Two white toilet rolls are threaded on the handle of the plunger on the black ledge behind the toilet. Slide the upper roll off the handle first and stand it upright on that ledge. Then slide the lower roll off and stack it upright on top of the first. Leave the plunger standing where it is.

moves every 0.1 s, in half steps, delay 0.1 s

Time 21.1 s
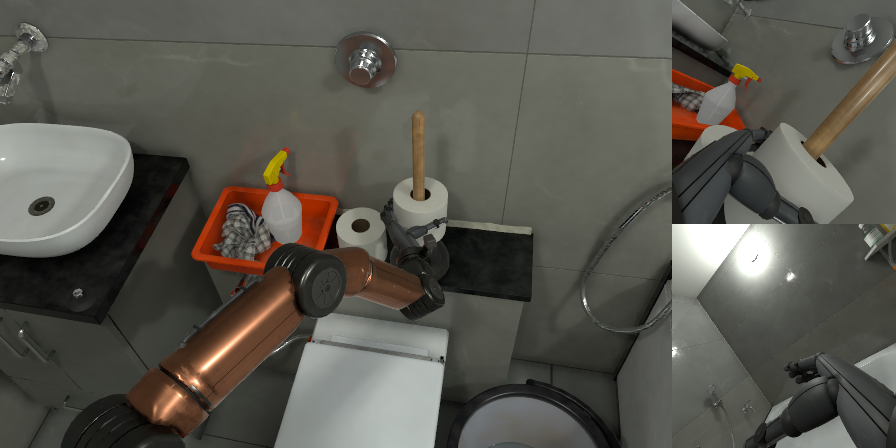C548 R528648218545495589588486455081t513490603i518589604m503590605r489590602e429606184 L519724457556504583583495445081t513518598i518401597m503399597r489397595e472668378

Lt501493503i499509504m500503502
Lt501493502i499510504m500504502r500503502
Lt501490503i499511504m500506503r500504502
Lt501487503i500511504m500506503r500504502
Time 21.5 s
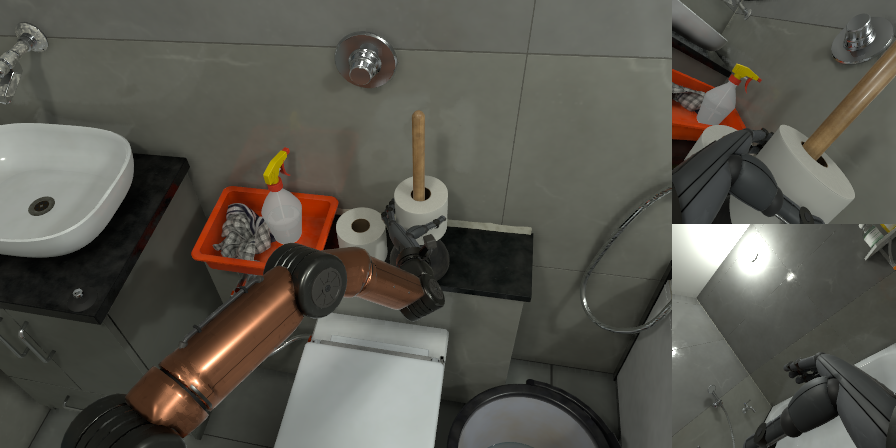C548 R528648218545495589588486455081t513490603i518589604m503590605r489590602e429606184 L519724457556504583583495445081t512514601i517404599m503402599r489402598e472668378

Lt501485503i500512504r500504502
Lt501483504i500513504m500506502r500504501
Lt501482504i500514504m500506502r500504501
Lt501480504i500514504m500507502r500504501
Lt501478504i500514504
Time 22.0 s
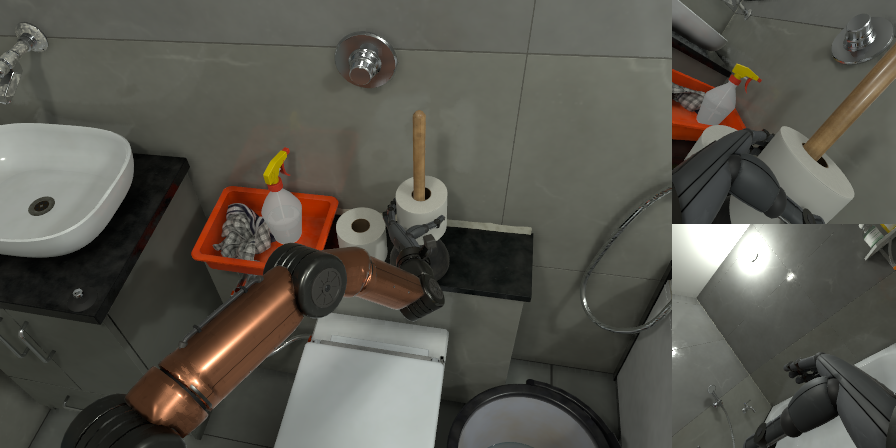C548 R528648218545495589588486455081t513490603i518589604m503590605r489590602e429606184 L519724457556504583583495445081t513512602i517408601m503406601r489406599e472668378

Lt501477503i500515504m500507502
Lt501476503i500516504m500508502r500503501
Lt501475502i500517504
Lt501474502i500518504m500509502r500504502
Lt501473502i499519504r500504502
Lt501472502i499520504m500509502r500505502
Lt501470501m500510502r500506502
Lt501469501i500521504r500506502
Lt502464502i500527505m500516503r500511503
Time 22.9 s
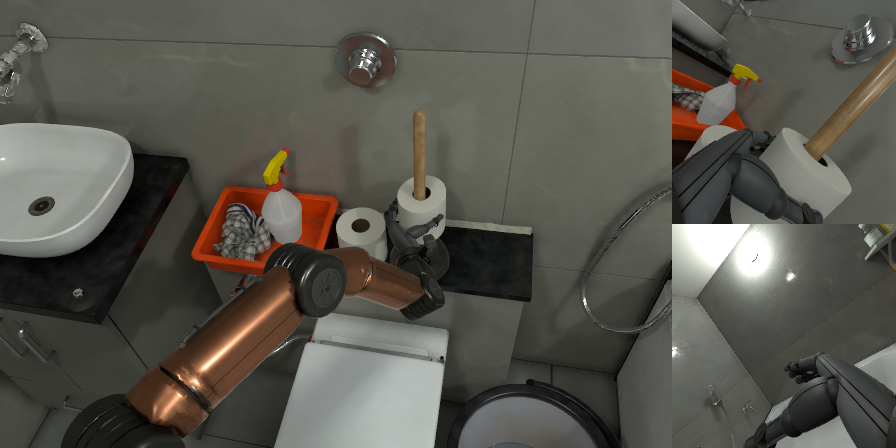C548 R528648218545495589588486455081t513490603i518589604m503590605r489590602e429606184 L519724457556504583583495445081t513508603i517411603m503409603r489409601e472668378

Lt502460501i500528505r500511503
Lt502458501m500515502
Lt501456500i499527503r500507502
L500498500501500498500t501455500m500514501
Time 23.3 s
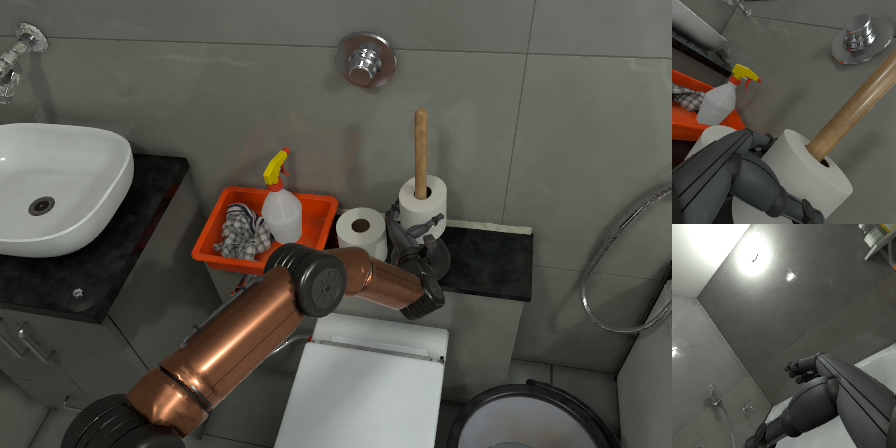C548 R528648218545495589588486455081t513490603i518589604m503590605r489590602e429606184 L519724457556504583583495445081t514508604i517413605m503413605r489413603e472668378

L495490494t501454499i500528502
L489480489504500498500
L487470487505500496500
L487466487505500496500
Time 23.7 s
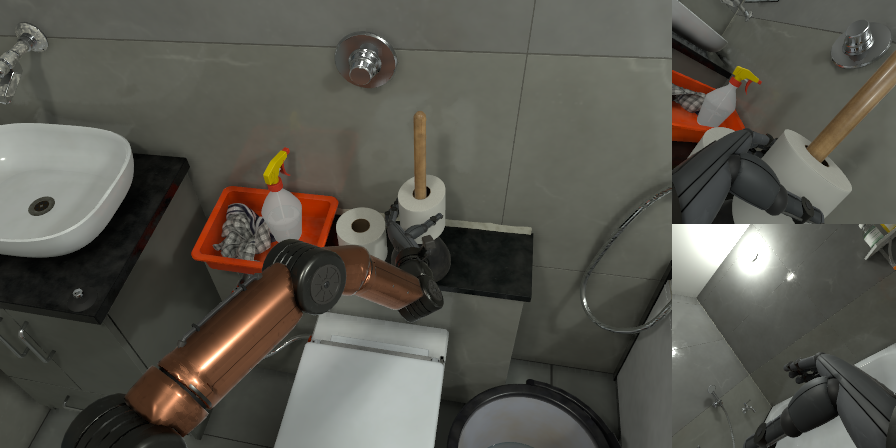C548 R528648218545495589588486455081t513490603i518589604m503590605r489590602e429606184 L518722456556502583583495444081t514508604i517414605m503413605r489413603e472665379

L492454491
L495442496
L498424499
L498410499t500455499i500527503m501514500r501508502
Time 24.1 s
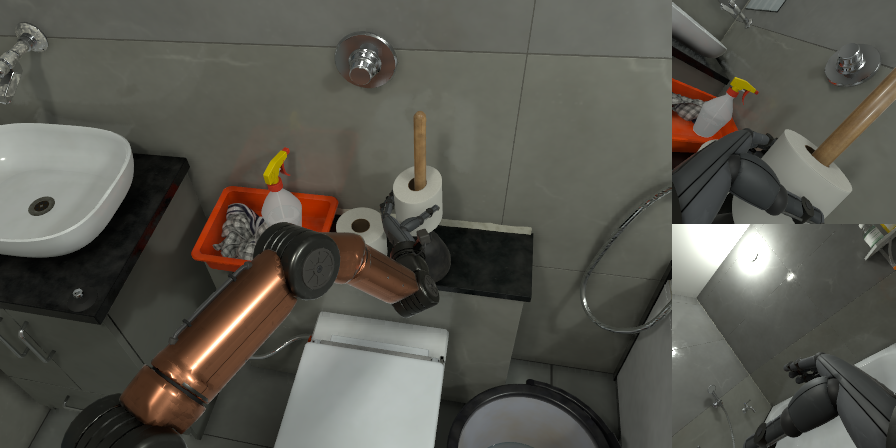C548 R528648218545495589588486455081t513490603i518589604m503590605r489590602e429606184 L517712454556500583583495444081t514508604i517414605m503413605r489413603e470655379

L500400497e477424497
L500400497
L497400500
L500398500
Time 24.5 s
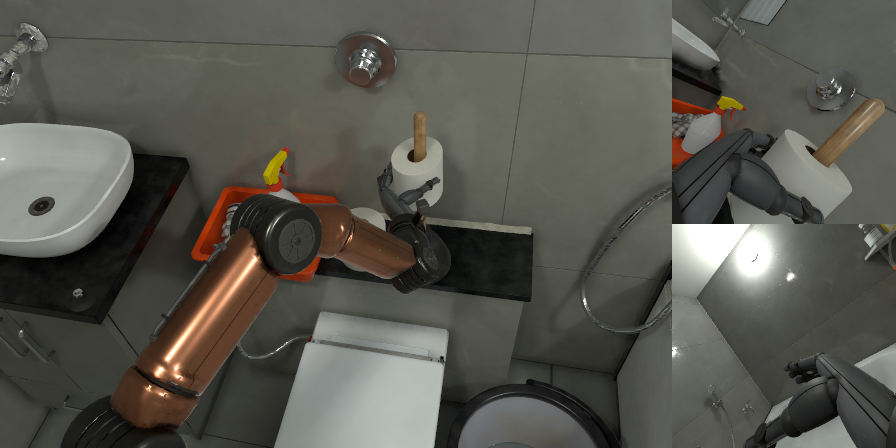C548 R528648218545495589588486455081t513490603i518589604m503590605r489590602e429606184 L516692454556500583583495444081t513508604i517414605m503413605r489413604e466639378

L500398500
L498398499501498498500
L498400499t500455499r500509501
L498400499
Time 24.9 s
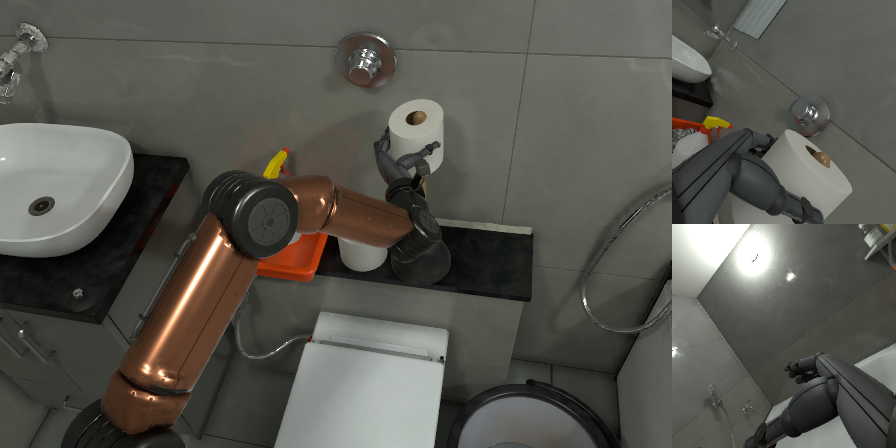C548 R528648218545495589588486455081t513490603i518589604m503590605r489590602e429606184 L516670454555499583583495445081t513508604i518414605m503413605r489413604e460624374

L498400499
L500406497
L500424497
L498444499
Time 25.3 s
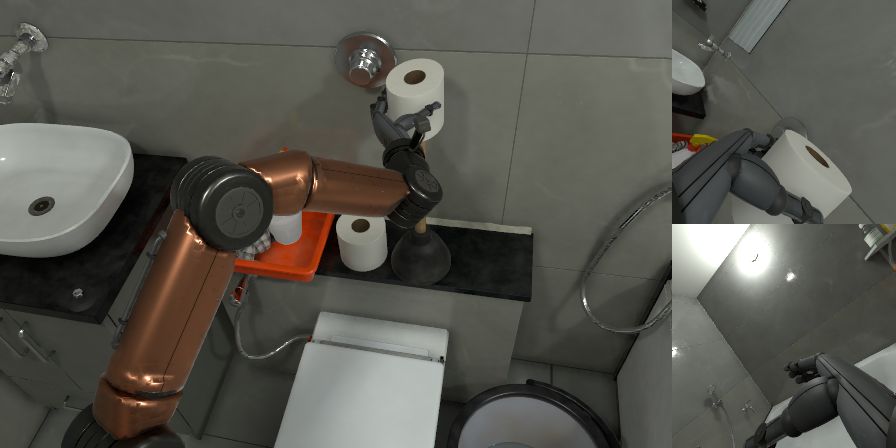C548 R528648218545495589588486455081t513490603i518589604m503590605r489590602e429606184 L516649454555499583583495445081t513508604i517414605m503413605r489413603e455614368

L499468502
hold
hold
hold
